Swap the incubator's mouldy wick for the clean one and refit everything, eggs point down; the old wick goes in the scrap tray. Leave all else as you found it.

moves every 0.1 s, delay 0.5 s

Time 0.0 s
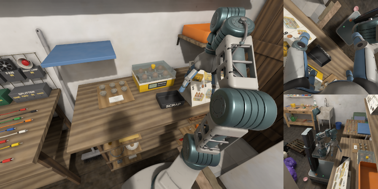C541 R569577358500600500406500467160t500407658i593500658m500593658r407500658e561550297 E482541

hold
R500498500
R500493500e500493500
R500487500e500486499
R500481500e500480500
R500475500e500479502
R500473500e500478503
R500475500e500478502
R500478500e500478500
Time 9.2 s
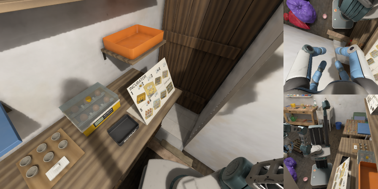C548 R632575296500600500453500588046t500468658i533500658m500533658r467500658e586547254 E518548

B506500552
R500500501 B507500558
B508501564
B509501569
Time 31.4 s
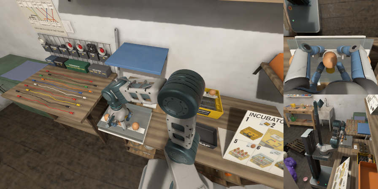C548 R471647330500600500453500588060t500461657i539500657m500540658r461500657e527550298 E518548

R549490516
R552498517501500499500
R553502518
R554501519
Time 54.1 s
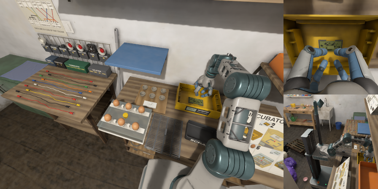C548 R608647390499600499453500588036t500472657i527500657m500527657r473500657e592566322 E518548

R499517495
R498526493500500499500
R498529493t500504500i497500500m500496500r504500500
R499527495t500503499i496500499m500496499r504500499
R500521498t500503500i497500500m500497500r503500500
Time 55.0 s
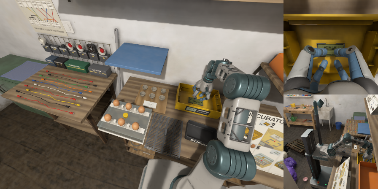C548 R607657388500600500453500588035t500473657i527500657m500527657r473500657e592567322 E518548

Rt500504501i497500501m500497501
Rt500503501m500498501r502500501
Rt500503500i502500500r498500500
Rt500504498i495500497m500495497r506500497
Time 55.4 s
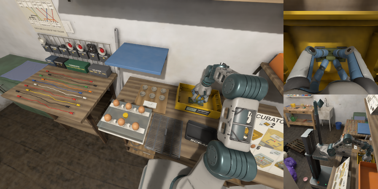C548 R607663387500600500453500588027t500477657i523500656m500522657r478500657e592568323 E518548

Rt500507496i489500494m500489494r512500494
R500499500t500509494i485500493m500485492r516500492
R500493500t500509495i487500494
R499484499t500508496m500488494
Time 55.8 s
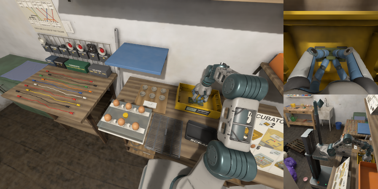C548 R607662388500600500453500588022t500480658i521500658m500521658r480500658e592568323 E518548

R497473491r513500494
R496465482m500488494
R494460473
R492462467e498479462
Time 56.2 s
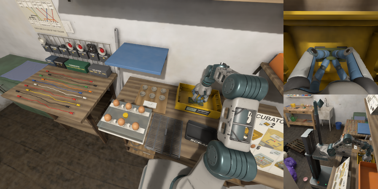C548 R607662387500600500453500588018t500482656i519500656m500518656r482500656e592568323 E518548

R490472460
R490483453
R488494450
R487503449
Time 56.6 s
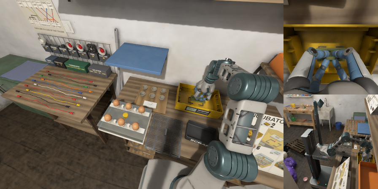C548 R606650382501600500453500588018t500482656i519500656m500518656r482500656e591563317 E518548

R488509449
R488512449
R488513450
R488514451
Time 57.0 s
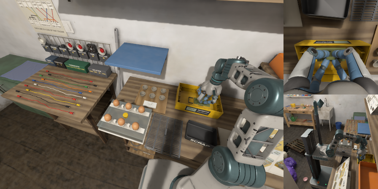C548 R602640365501600501453500588018t500482656i519500656m500518656r482500656e590553299 E518548

R489515452
R490514455
R492511464
R494508475e505500482
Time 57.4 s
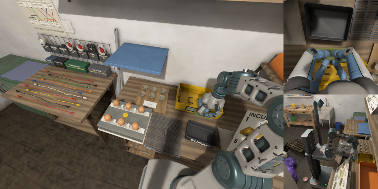C548 R597644343501600501453500588018t500482656i519500656m500518656r482500656e589548280 E518548

R497504487
R499501495
hold
hold
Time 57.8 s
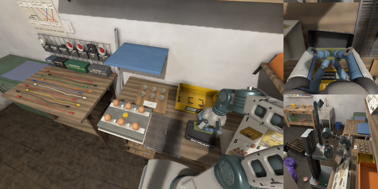C548 R593650324501600501453500588018t500482656i519500656m500518656r482500656e589547263 E518548

hold
R500514500500501501500
R500528501e505501520
R500533501500502500500e506503523
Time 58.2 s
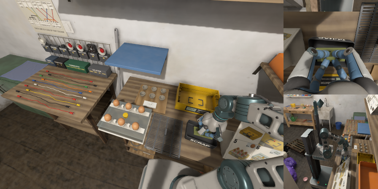C548 R592651319501600500453500588018t500482656i519500656m500518656r482500656e590547258 E518548

R500529500501502500500m499488494e504505520
R500517500m499487494
R500506500t500507497m499487494
Rm499488494
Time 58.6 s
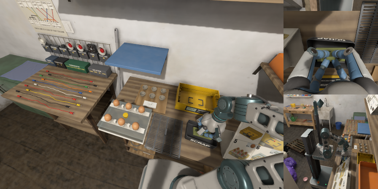C548 R592655319500600500453500588018t500482656i519500656m500518656r482500656e590547260 E518548

Rm499488494
Rt500506498i491500496m499491496r510500495
Rt500502500i497500499m500497499r503500499
R500500500t500499500i501500500m500501500r499500500
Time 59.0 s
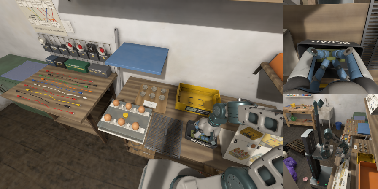C548 R592665319500600500455500589018t500482656i519500656m500518656r482500656e592548268 E518548

Rt500497500i503500500m500503500r497500500
Rt500495500i505500500m500505500r495500500
Rt500493500i507500500m500507500r493500500
Rt500494500i507500501m500507501r493500501
Ri504500501m500504501r496500501
R500498500t500499501
R500487500
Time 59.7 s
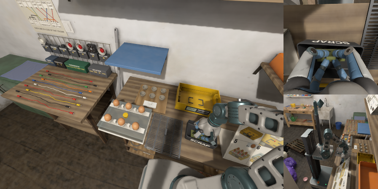C548 R592665319500600501455499589022t500479657i521500656m500520656r480500656e592548268 E518548

R498476502
R488473512501500503500
R476477523501499506500
R467485531501499507500
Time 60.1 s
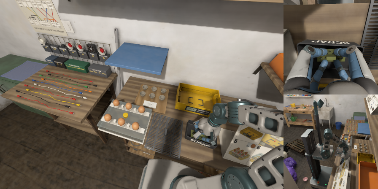C548 R592665319500600501455499589035t500473657i528500657m500527657r473500657e592548268 E518548

R462492534502499507500
R461497536503499508500
R462497536503499510500
R462497535503499511500e498507529
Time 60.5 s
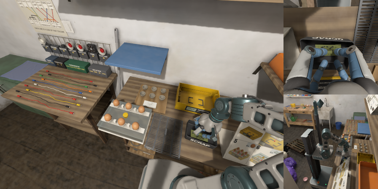C548 R588655323497600502455497589036t500473658i528500657m500527657r473500657e591547263 E518548

R461497536504499511500
R460497536504499510500
R460497537503499510500
R461498536503499510500
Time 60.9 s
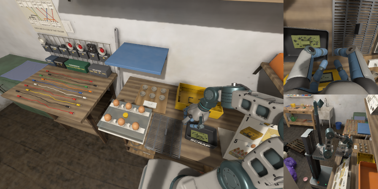C548 R572652337486599504454490588035t500473658i528500657m500527657r473500657e589548273 E518548

R462498535503499510500
R461497536504499510500
R460497536504499509500
R462497535503499509500
